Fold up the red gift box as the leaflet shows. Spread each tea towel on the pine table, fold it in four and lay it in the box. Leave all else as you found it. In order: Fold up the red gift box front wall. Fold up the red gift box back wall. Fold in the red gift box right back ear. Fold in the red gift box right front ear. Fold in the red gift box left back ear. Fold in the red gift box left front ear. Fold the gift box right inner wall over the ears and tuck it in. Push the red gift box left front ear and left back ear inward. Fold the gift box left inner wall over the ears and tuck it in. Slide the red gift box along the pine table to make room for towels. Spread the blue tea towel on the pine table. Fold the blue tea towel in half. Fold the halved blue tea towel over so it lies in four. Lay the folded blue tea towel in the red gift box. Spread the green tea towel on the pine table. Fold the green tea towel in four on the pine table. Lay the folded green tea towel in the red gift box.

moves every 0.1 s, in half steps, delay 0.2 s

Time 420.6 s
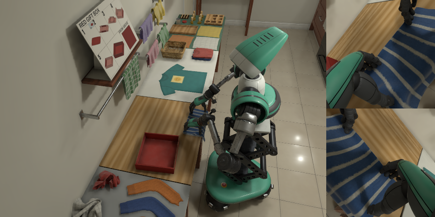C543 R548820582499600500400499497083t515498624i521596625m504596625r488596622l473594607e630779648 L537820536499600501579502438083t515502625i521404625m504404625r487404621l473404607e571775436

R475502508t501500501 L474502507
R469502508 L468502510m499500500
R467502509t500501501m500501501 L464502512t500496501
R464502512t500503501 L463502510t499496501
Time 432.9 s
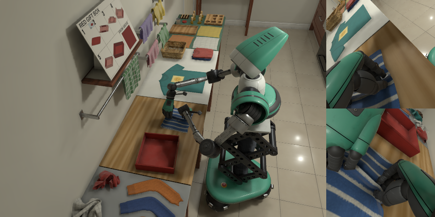C543 R496820571499600500469499405002t515533624i521553626m504548626r488547621l472549610e579773624 L530820562500600501472500404002t514465626i521447626m503449626r487453622l472451609e550777462

R500506503t503531488i499485493m501492495 L500506497t507453472i496525487m501516491
Rt506544477i498478488m501488493
Rt506543475i498476487m501487492 Li496525487
L498508499i496526486
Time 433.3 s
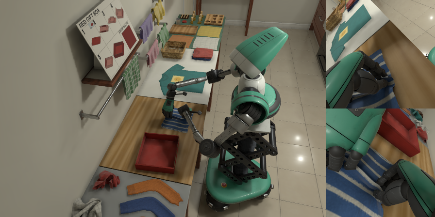C543 R496820571499600500469500405000t515535624i519550625m504548626r488547621l472549610e579773624 L530820562500600500472500404000t515462625i522448626m504449627r487453622l472451609e550777461

R499508502t506543475
hold
Ri497475487
hold
R500506503
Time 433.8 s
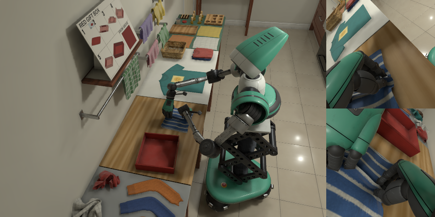C543 R496820571499600500469500405000t516536624i521551626m505548626r488547621l472549610e579773624 L530820562500600500472500404000t515462625i522447626m503450627r487453622l472451609e550777462

L498506499
hold
hold
hold
hold
R500508500 L498508499
hold
hold
R499506502
L498506499
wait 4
L498508499
hold
hold
R499500502 L498500499
R499490502 L498490499
R499478502 L498478499
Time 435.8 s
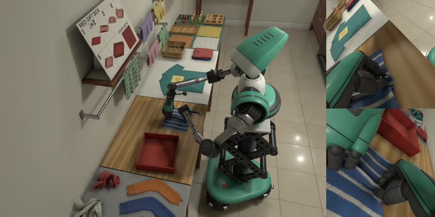C543 R496820571500600500469500405000t516536624i521551626m505548626r488547621l472549610e579773624 L530820562500600500472500404000t515462625i522448626m503450627r487453622l472451609e550777462

R500468500 L501468498
R502462501 L501462498
R502460501 L500460500
R500460500 L500460500
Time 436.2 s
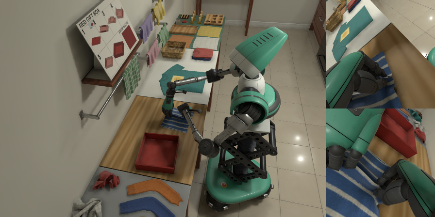C543 R496814571500600500469500405000t516536624i521551626m505548626r488547621l472549610e579771625 L529814561500600500472500404000t515461625i522448626m503450627r487453622l472451609e548775461

R498462499 L500460500
R498460499 L500460500
R500460500 L502460501
R500460500 L502460501
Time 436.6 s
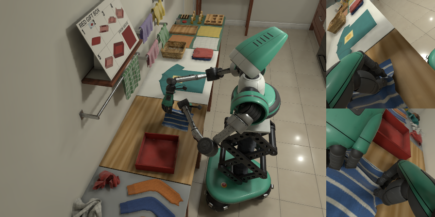C543 R496806571500600500469500405000t516536624i521551626m505548626r488547621l472549610e578769626 L529806561500600500472500404000t515461625i522448626m503450627r487453622l472451609e546773461

R500460500 L500460500
R500460500 L500460500500502497500
R500460500 L500460500
R499460502 L500460500500500500500
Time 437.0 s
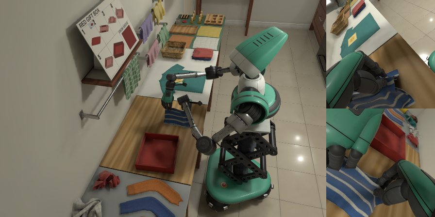C543 R496797571500600500469500405000t516536624i521551626m505548626r488547621l472549610e576766627 L529797562500600500472500404000t515461625i522448626m503450627r487453622l472451609e544770462

R500460500 L501460498
R500460500 L500460500
R500460500 L500460500
R500460500 L500460500
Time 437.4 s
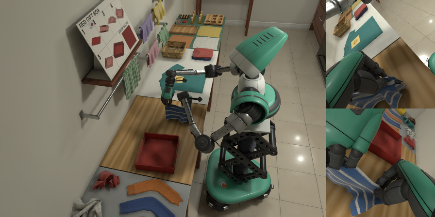C543 R496789571500600500469500405000t516536624i521551626m505548626r488547621l472549610e575763628 L529789562500600500472500404000t515461625i522448626m503450627r487453622l472451609e542767463

R498460499 L502460501
R500460500 L502460501
R499460502 L500460500
R499464502 L501464498
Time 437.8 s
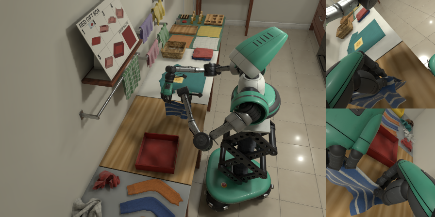C543 R496781571500600500469500405000t516536624i521551626m505548626r488547621l472549610e573760628 L529781562500600500472500404000t515461625i522448626m503450627r487453622l472451609e540764465

R500470500 L501470498
R500476500 L500476500
R500482500 L500482500
R499490502 L500490500
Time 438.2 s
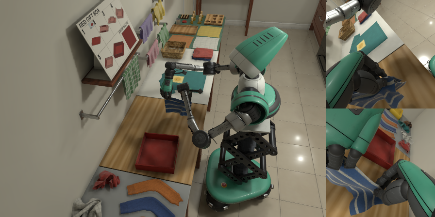C543 R496774571500600500469500405000t516536624i521551626m505548626r488547621l472549610e571757627 L529774562500600500472500404000t515461625i522448626m503450627r487453622l472451609e538762466

hold
hold
L503498500
hold
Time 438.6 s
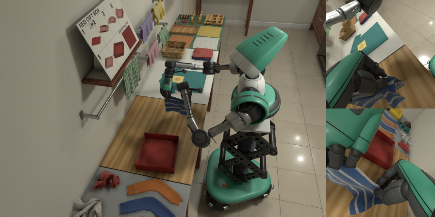C543 R496773571500600500469500405000t516536624i521551626m505548626r488547621l472549610e571756627 L529773562500600500472500404000t515461625i522448626m503450627r487453622l472451609e538761467

hold
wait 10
B500502500
B502510502
B504523505
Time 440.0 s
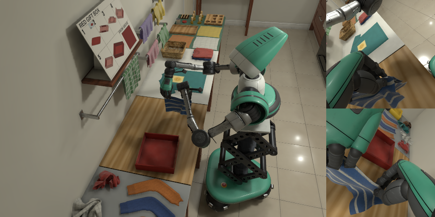C543 R496773571500600500469500405000t516536624i521551626m505548626r488547621l472549610e571756627 L529773562500600500472500404000t515461625i522448626m503450627r487453622l472451609e538761467

R496500492501500498500 B506536508
L495502488501500498500 B508547511
B510555513
B511561514
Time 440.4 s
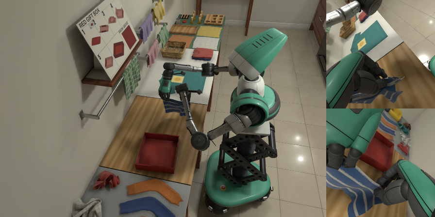C543 R491773560500600500471500404000t516536624i521551626m505548626r488547621l472549610e563756613 L524773550500600499473499404000t515461625i522448626m503450627r487453622l472451609e533761452

B511563514
B510562514
L501498498 B510558513
B509550512
